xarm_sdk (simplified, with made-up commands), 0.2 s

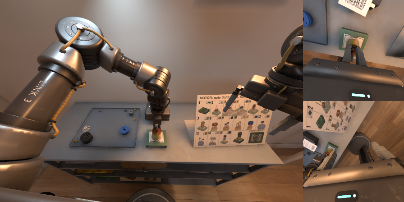R 360 -267 339, 0 0 -100, -63 -77 0, 110. L 449 14 122, 0 0 -100, 9 -100 0, 15. Base. Camera 133 9 590, 73 8 -68, 11 -99 0
right.set_servo_cartesian([359.7, -267.1, 339.5, -180.0, 0.0, -39.4])
right.set_gripper_position(850)
left.set_servo_cartesian([449.2, 14.0, 122.2, 180.0, 0.2, 5.4])
left.set_gripper_position(115)
base.move(0.0, 0.0, 0.0)

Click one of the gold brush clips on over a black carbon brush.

right.set_servo_cartesian([359.4, -267.2, 339.6, -180.0, 0.0, -39.4])
left.set_servo_cartesian([448.7, 14.6, 147.4, 180.0, 0.2, 5.5])
